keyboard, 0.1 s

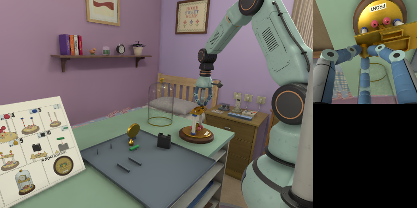R 260 273 1005, 0 100 1, -96 0 -27, 14, tips 0 -16 147, 11 8 146, -13 8 146. Base. Camera 1298, 1 27 96, 100 -3 0

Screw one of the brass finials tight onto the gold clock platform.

> e12 x14
